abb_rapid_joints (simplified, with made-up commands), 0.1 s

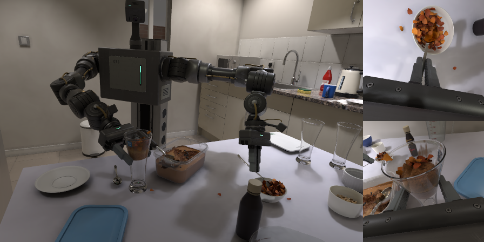R joints 73 -18 -81 50 -23 -3 -112, 603 339 112, 28 88 -38, 95 -30 0, 60. L joints 110 93 -109 99 -69 -11 -31, 428 666 63, 39 13 -91, 77 -59 24, 7. Torso joints 601. Camera 1111 634 404, -91 -30 -29, -33 94 6
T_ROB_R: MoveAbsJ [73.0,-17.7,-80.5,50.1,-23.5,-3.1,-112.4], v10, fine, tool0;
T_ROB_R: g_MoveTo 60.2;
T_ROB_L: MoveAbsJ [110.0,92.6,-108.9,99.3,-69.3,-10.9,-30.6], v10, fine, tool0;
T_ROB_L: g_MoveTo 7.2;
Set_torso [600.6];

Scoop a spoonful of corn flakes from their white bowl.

T_ROB_R: MoveAbsJ [73.0,-17.7,-80.5,50.0,-23.5,-2.9,-112.3], v20, fine, tool0;
T_ROB_R: g_MoveTo 50.4;
T_ROB_L: MoveAbsJ [109.1,88.8,-108.7,102.4,-75.8,-16.5,-28.5], v200, fine, tool0;
T_ROB_L: g_MoveTo 0.2;
